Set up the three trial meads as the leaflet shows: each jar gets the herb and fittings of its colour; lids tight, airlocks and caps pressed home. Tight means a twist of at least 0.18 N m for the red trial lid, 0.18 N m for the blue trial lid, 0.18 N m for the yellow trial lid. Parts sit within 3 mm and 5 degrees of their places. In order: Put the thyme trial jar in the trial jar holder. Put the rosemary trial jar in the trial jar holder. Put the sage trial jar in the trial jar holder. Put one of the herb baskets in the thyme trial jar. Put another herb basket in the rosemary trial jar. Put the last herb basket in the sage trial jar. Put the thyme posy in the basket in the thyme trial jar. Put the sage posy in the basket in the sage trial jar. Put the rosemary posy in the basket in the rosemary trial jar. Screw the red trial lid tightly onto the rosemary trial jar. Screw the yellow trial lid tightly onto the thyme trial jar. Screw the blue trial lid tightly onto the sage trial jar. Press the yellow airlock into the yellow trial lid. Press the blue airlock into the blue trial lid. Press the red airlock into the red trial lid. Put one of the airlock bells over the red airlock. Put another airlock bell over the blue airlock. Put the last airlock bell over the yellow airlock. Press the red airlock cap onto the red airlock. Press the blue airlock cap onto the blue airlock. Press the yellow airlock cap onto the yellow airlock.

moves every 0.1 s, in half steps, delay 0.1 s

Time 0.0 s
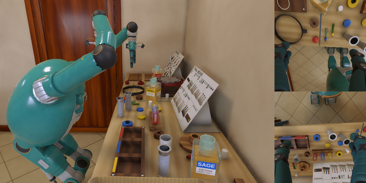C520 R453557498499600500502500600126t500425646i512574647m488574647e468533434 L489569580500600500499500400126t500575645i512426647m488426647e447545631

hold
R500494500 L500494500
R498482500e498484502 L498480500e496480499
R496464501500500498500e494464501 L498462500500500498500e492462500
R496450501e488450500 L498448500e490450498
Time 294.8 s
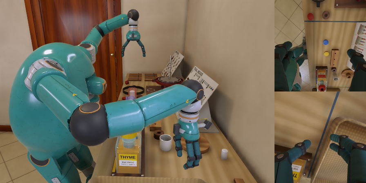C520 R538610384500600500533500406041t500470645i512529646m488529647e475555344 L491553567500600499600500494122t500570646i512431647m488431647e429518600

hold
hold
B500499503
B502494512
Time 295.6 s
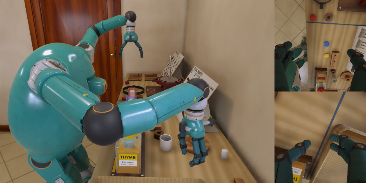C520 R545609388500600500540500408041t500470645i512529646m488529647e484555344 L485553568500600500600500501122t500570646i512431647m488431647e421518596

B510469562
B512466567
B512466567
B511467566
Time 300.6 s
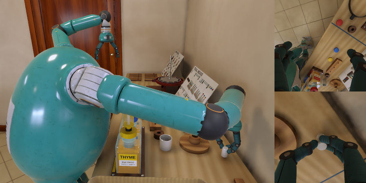C520 R590624423500600500576500435008t500487643i512505642m488519647e546563363 L449553559500600500589500545122t500570646i512431647m488431647e378518557

R473410515i500500501m500476490e505456495
R458406524i500499500e504458499
R447414530t500518491i500498499m500474489
R442416535t500521489i500495498m500472487
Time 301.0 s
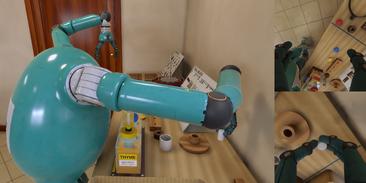C520 R583605427500600500576500435008t500487643i512506642m488519647e547555362 L449553559500600500589500545122t500570646i512431647m488431647e378518557

R437420538t500524487i500493497m500470486
R437422540i500493497m500469485e508454520
R437422540t500525486i500493497m500467484e506436520
R435424538e504434523
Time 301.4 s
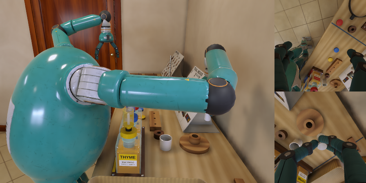C520 R568585437500600500576499436007t500487643i512504642m488519647e549543366 L449553559500600500589500545122t500570646i512431647m488431647e378518557

R433424540e499434526
R433426540e498434530
R435424540t500520491i500499500m500470487e495432534
R435428540t500516493i500502501m500473488e492434537
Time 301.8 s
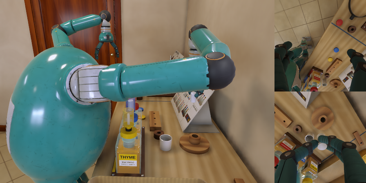C520 R555571444500600500576499435007t500488643i512504642m488519647e549531371 L449553559500600500589500545122t500570646i512431647m488431647e378518557

R432424541502500500500e486428538
R428430543t500515493m500473488e482428541
R433438540e478430540
R451470531i500501501m500474489e483454531
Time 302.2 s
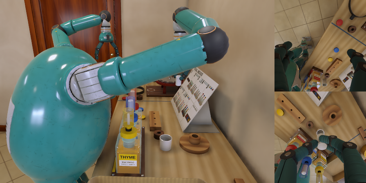C520 R540555453501600500576500435008t500487644i512506643m488519647e546516379 L449553559500600500589499545122t500570646i512431647m488431647e378518557

R469504520
R486512509t500514494
hold
hold
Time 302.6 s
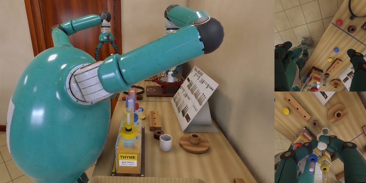C520 R534554457500600500576500435008t500487644i512506643m488519647e544511384 L449553559500600500589500545122t500570646i512431647m488431647e378518557

Ri500502501m500475489
Rt500514494 B499500499
B496501492
B489503480
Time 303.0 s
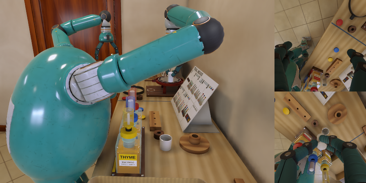C520 R534554456500600500576500435009t500487644i512506643m488519647e543511383 L450553559500600500590500544122t500570646i512431647m488431647e379518557

B481505465
B474507452
B469509441
Rt500513494i500503501 B465510433
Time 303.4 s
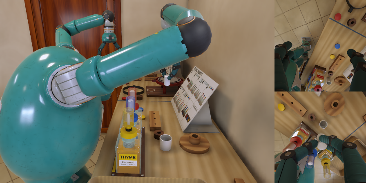C520 R528554442500600500568500427009t500487644i512506643m488519647e531511371 L455553554500600500594500534122t500570646i512431647m488431647e383518560

B462511428
B461512427
B462511429
B465510434
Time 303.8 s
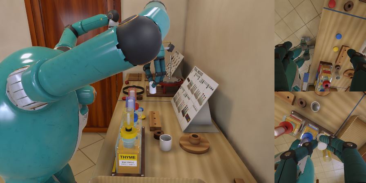C520 R510554418500600500551500414009t500487644i512506643m488519647e500511348 L464553543500600500599500513122t500570646i512431647m488431647e395518564

B470509442
B475507453
B482505465
B489503479
